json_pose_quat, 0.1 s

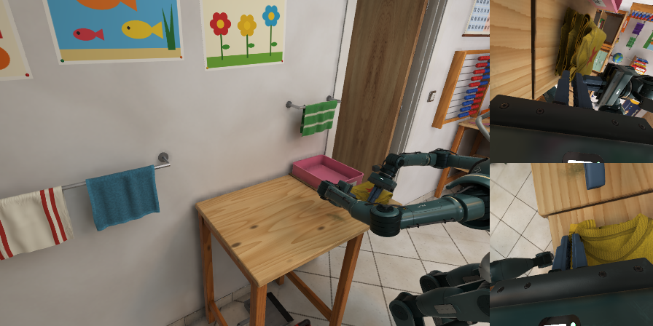R 413 192 63, -1 56 -83, 100 2 0, 5. L 461 273 78, -1 -88 -47, -1 -47 88, 8. Base. Camera -198 1265 762, 77 -48 -43, -52 -85 1
{"right": {"position": [0.413, 0.192, 0.063], "rotation": [0.209, -0.669, -0.683, -0.205], "gripper": 0.005}, "left": {"position": [0.461, 0.273, 0.078], "rotation": [0.517, 0.856, -0.006, -0.003], "gripper": 0.008}, "base": [0.000, 0.000, 0.000]}

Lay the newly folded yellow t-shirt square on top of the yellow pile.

{"right": {"position": [0.413, 0.192, 0.061], "rotation": [0.208, -0.669, -0.684, -0.204], "gripper": 0.008}, "left": {"position": [0.461, 0.272, 0.078], "rotation": [0.518, 0.855, -0.006, -0.004], "gripper": 0.009}}
